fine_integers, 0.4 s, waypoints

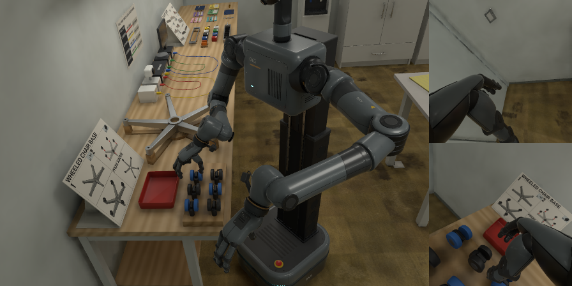R 455 -96 118, 1 4 -100, 88 -48 -1, 68, tips 16 5 124, 27 89 125, 6 89 124, -13 41 67. L 594 379 245, 0 0 -100, -100 0 0, 96, tips 17 13 122, 29 -106 123, 6 -107 125, -18 -107 121. Base. Camera 916 840 1032, -43 -68 -60, -80 59 -9
45498,-9558,11810,-26783,-15814,-455,6783,1630,452,12350,2738,8870,12493,560,8900,12433,-1313,4051,6676,59364,37901,24476,-22209,22209,10,9600,1686,1264,12196,2906,-10597,12349,560,-10689,12459,-1799,-10703,12099,0,0,0

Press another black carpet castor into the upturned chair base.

46164,-7702,9750,-28277,-13080,-921,6786,1642,401,12347,2733,8865,12496,560,8915,12475,-1332,4045,6632,59346,37912,24473,-22208,22211,5,9600,1683,1260,12197,2905,-10594,12350,560,-10686,12460,-1800,-10705,12098,-1,0,-2
